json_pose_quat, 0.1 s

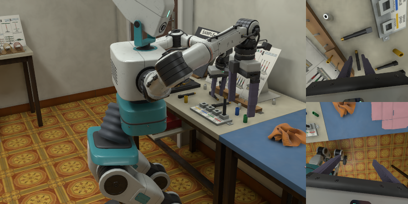R 306 -404 242, 0 0 -100, 0 -100 0, 128. L 496 204 35, 0 26 -97, -100 2 0, 36. Base. Camera -241 -1393 718, 22 90 -39, 97 -24 -2
{"right": {"position": [0.306, -0.404, 0.242], "rotation": [0.000, -1.000, 0.000, 0.000], "gripper": 0.128}, "left": {"position": [0.496, 0.204, 0.035], "rotation": [0.091, -0.695, 0.707, 0.091], "gripper": 0.036}, "base": [0.000, 0.000, 0.000]}

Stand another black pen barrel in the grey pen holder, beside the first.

{"left": {"position": [0.496, 0.206, 0.018], "rotation": [0.092, -0.695, 0.707, 0.090], "gripper": 0.024}}
